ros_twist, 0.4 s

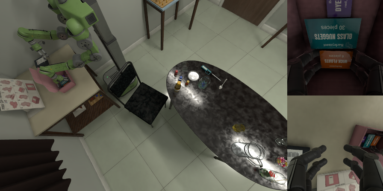R 514 -273 167, 15 31 -94, -23 94 27, 39, tips 18 -27 146, 18 28 147, -18 28 146, -18 -28 147. L 527 65 24, 0 14 -99, -100 -1 0, 70, tips 19 45 147, 18 -40 147, -18 -41 146, -18 44 147. Base. Camera 97 1104 1092, -12 -34 -93, -78 61 -13

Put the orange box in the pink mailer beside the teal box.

right_twist: {linear: {x: -0.017, y: 0.009, z: 0.018}, angular: {x: 0.27, y: 0.03, z: -0.82}}
right_gripper: {position: 0.039}
right_thumb: {thumb_x: 0.000, thumb_y: 0.000, thumb_z: 0.000}
right_index: {index_x: 0.000, index_y: 0.000, index_z: 0.000}
right_middle: {middle_x: 0.000, middle_y: 0.000, middle_z: 0.000}
right_ring: {ring_x: 0.000, ring_y: 0.000, ring_z: 0.000}
left_twist: {linear: {x: 0.000, y: 0.000, z: -0.002}, angular: {x: 0.00, y: 0.00, z: 0.00}}
left_gripper: {position: 0.075}
left_thumb: {thumb_x: 0.000, thumb_y: 0.014, thumb_z: 0.000}
left_index: {index_x: 0.000, index_y: -0.025, index_z: 0.002}
left_middle: {middle_x: 0.000, middle_y: -0.023, middle_z: 0.001}
left_ring: {ring_x: 0.000, ring_y: 0.029, ring_z: 0.001}
cmd_vel: {linear: {x: 0.000, y: 0.000}, angular: {z: 0.000}}
